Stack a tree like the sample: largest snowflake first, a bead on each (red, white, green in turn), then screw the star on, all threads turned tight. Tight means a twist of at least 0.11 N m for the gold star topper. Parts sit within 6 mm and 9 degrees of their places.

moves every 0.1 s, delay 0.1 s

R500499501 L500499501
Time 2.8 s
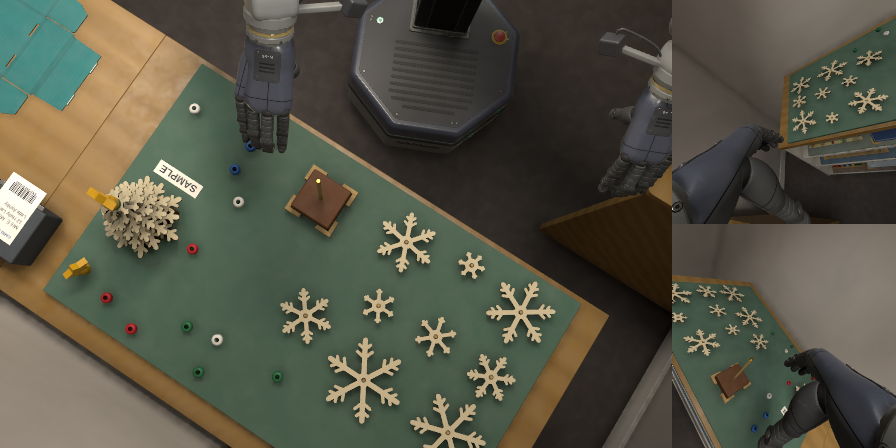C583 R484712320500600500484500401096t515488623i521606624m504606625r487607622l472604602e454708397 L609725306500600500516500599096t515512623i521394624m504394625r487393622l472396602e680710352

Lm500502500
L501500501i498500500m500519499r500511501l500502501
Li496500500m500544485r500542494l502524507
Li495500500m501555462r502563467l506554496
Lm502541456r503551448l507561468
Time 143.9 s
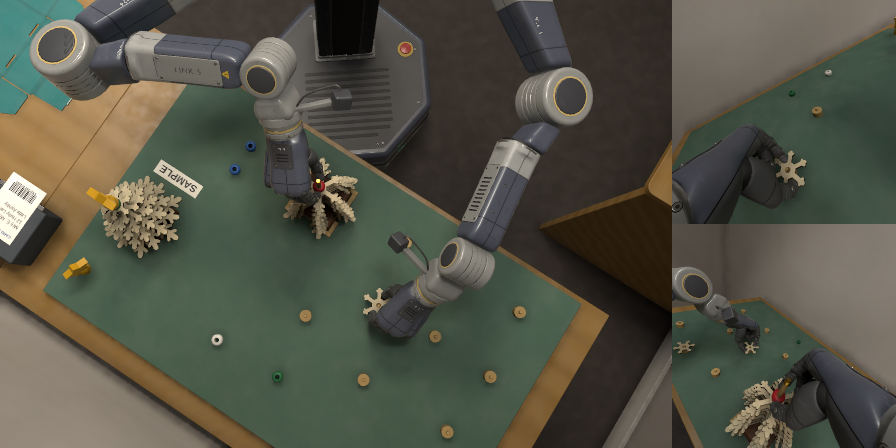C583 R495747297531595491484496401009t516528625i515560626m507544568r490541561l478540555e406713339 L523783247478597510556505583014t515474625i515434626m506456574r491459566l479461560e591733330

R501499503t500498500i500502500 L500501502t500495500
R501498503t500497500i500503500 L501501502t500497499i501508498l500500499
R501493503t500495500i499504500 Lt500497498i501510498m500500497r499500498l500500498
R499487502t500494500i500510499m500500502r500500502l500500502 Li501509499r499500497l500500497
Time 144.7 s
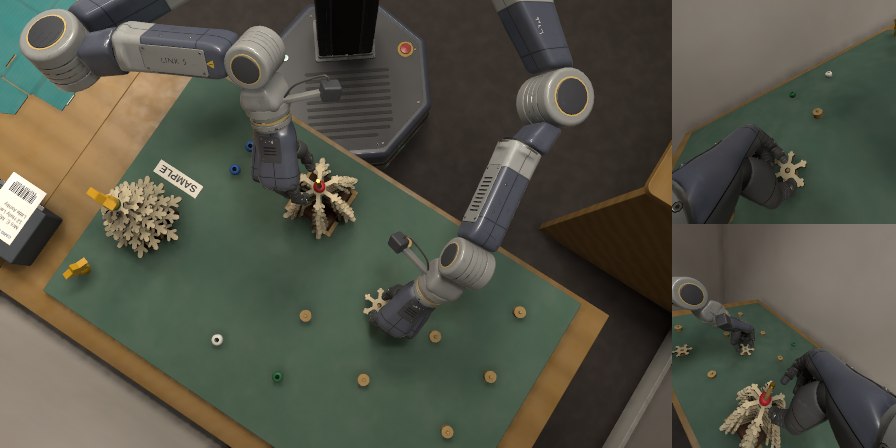C583 R490739298531595491483496401020t516522625i515572625m507543572r490540563l478540557e404710342 L523780247478597510556504583012t514473624i515436626m506456570r490460562l479460556e591733329

R470501484500506499500r500500502 L492462517e511481500
R474513470499508499500l501500501 L488459525t502495499i501505498m500500499r500499499l500500499e514479502
R478521463499510499500 L486459529e513477502
R480524461499511498500l501499501 L485459530
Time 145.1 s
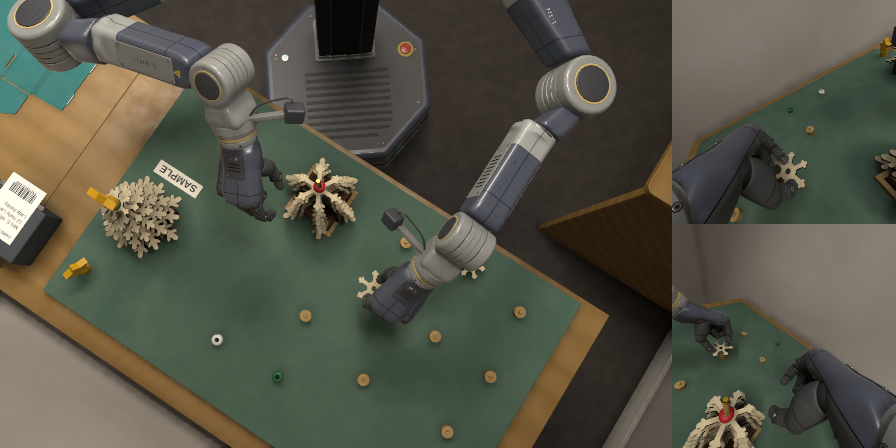C583 R477742288532594487474496404020t516523625i515571625m507544574r490540566l478540559e397714351 L518764256478597510556505583012t515474624i516437626m506456569r490459561l479460555e596725330

R480525460499512498500 L485458531
R480525460499512498500e506513493 L485458531
R481525461499512498500e508512491 L485458531501499500500
R481525461498512499500e510513489 L485460531
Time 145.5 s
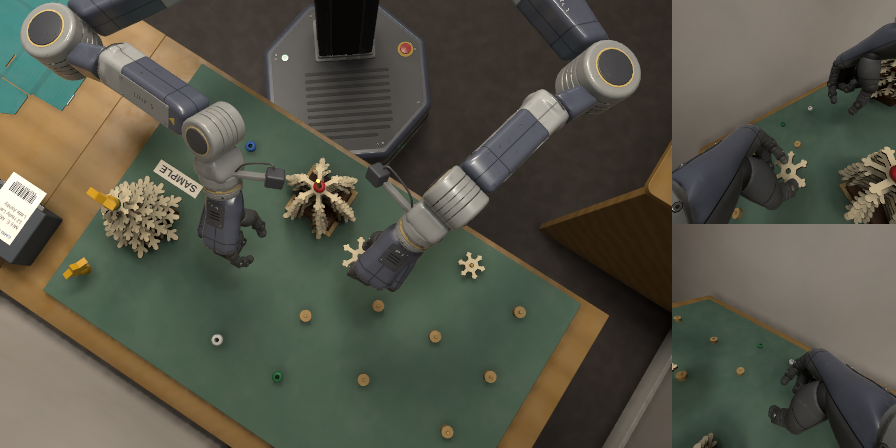C583 R467753270532593481457496410020t516523625i515571625m507544574r490540566l479539559e398721350 L512746269478597509556505583012t516474624i516437626m506456568r490459561l479460555e601715331

R481525460498512499500e511514488 L484465533
R481525460498512499500e513514487 L483472534
R482524462498511499500e514511486 L484481532
R484522465498510499500 L486488530
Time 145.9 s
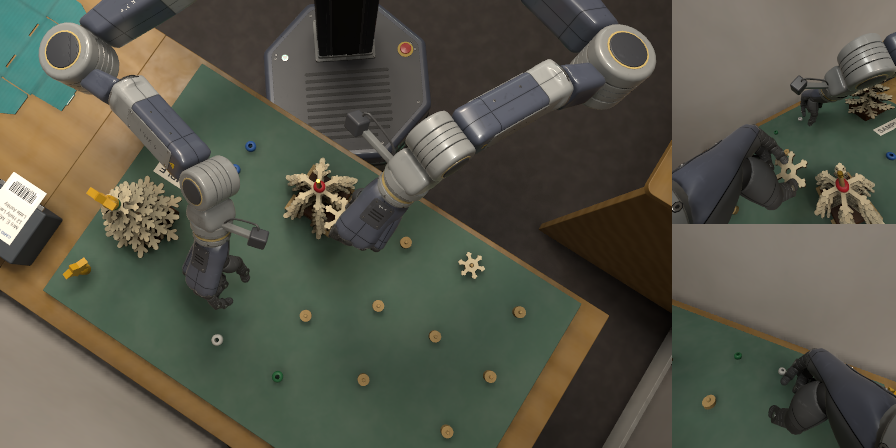C583 R458764252530592474442496419020t516523625i515571625m507544574r490540566l479539559e403726345 L505732283478597510555504583012t516474624i516437626m506456568r490459561l479460555e601704332

R486519469499509499500 L488494525
R488516474499508499500 L491498520
R491511480498506499500 L494500514e498495500
R494508486498505499500 L497500509
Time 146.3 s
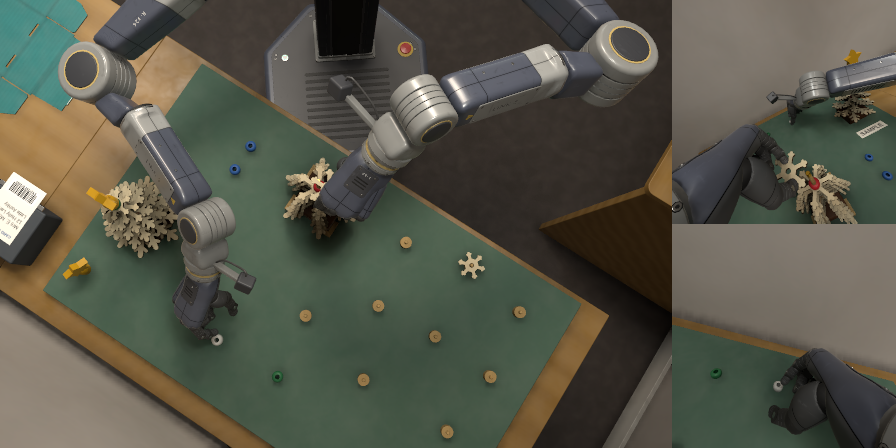C583 R451773239528591470432496427020t516523625i515571625m507544574r490540566l479539559e408731340 L500730293478597510555504583012t516474624i516437626m506456568r490459561l479460555e600701332

R496505490499504500500
R497503493
R499502497
R500500500
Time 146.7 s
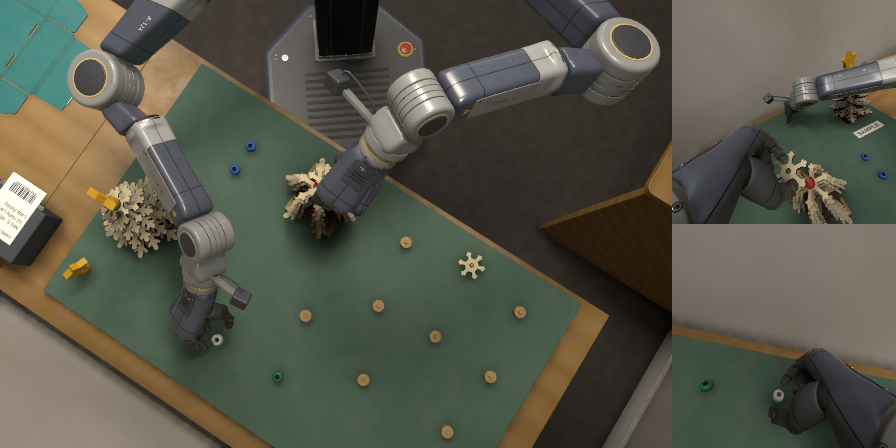C583 R449775235527591467429496429020t516523625i515571625m507544574r490540566l479539559e411732338 L499730294478597510555504583012t516474624i516437626m506456568r490459561l479460555e600700332

hold
hold
hold
R501499501
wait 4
R498504499e502499498 L498500503
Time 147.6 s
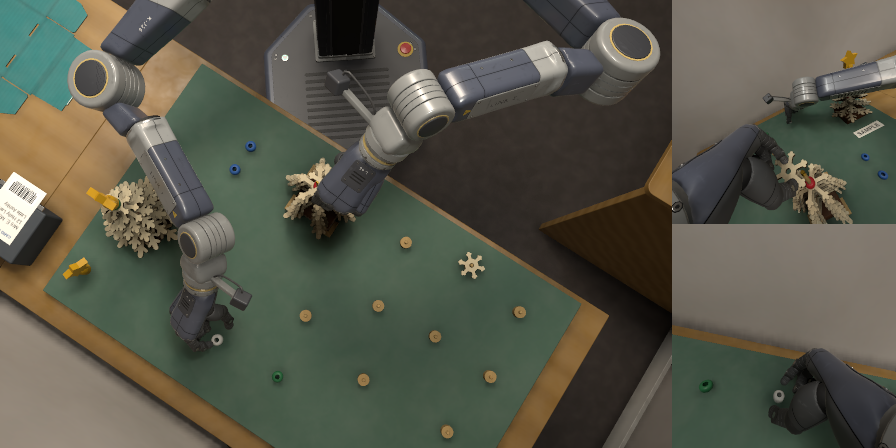C583 R449775235527591467429496430020t516523625i515571625m507544574r490540566l479539559e411732337 L499730294478597510555504583012t516474624i516437626m506456568r490459561l479460555e600700332

R496509497e503502498 L496501505500499500500
R495514495e504505498 L495503506
R494516495e505507498 L495504507499499500500
R497514497e504506499 L496504506
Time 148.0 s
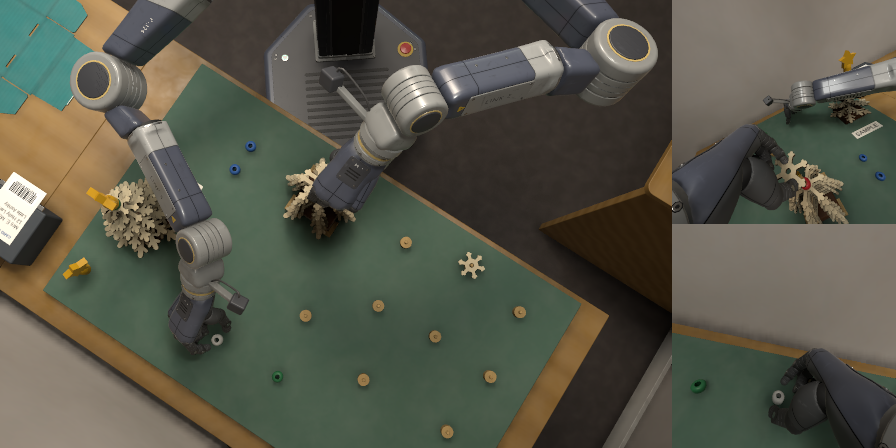C583 R447780233527591467429496430020t516523625i515571625m507544574r490540566l479539559e412733337 L497731296478597510554504584012t516474624i516437626m506456568r490459561l479460555e599700331

R500511500 L497504505500499500500
R501508501 L499505503
R501504501 L500505501
R501502501 L500505500
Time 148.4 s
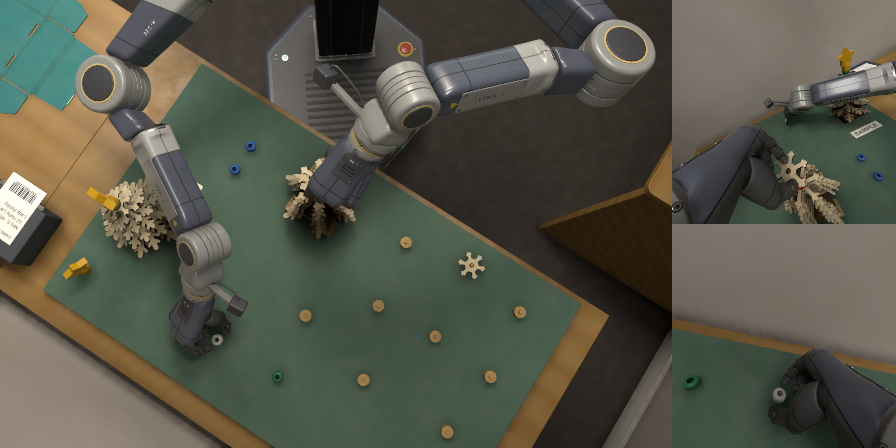C583 R446785232527591467429496430020t516523625i515571625m507544574r490540566l479539559e413735337 L496733297478597509553504584012t516474624i516437626m506456568r490459561l479460555e598700331

R501502501t499500499 L500504499
L500503499
L500502499
Rt498500500 L501502501
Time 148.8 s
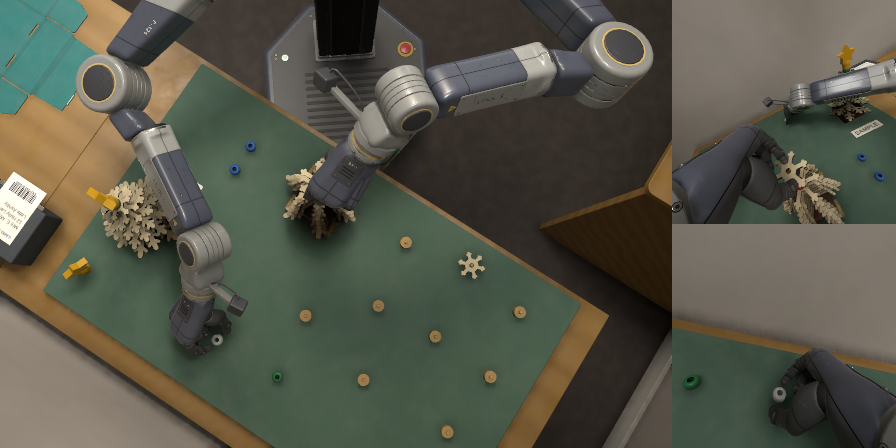C583 R446785232527591467429496429020t516523624i515571625m507544574r490540566l479539559e413736337 L496735296478597509554504584012t516474624i516437626m506456568r490459561l479460555e598701331

L501502502
L501502501
Rt498500501
hold
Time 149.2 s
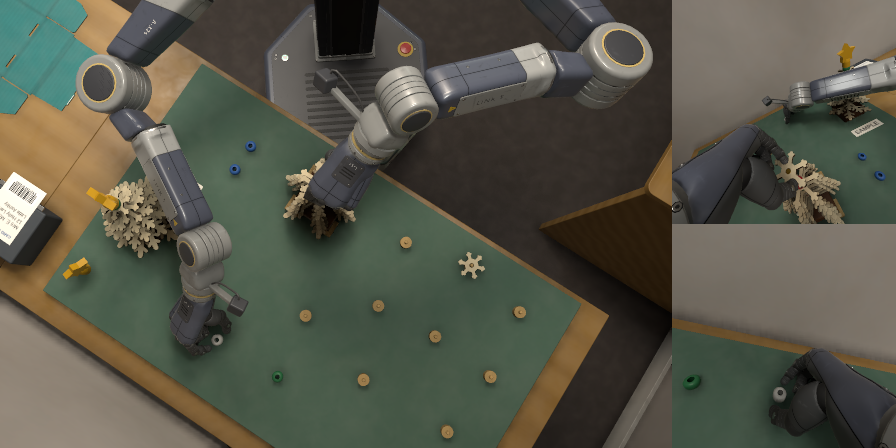C583 R446785232527591467429496429019t516523624i515571625m507544574r490540566l479539559e413736337 L496736296478597509554504584012t516474624i516437625m506456568r490459561l479460555e598702331

Rt498500500
Rt498504500i500497500 L500500501
Rt499505500i500496500 L500506501
R500501501i500496500 L500514501
Rt500506500i500496500 L501519501
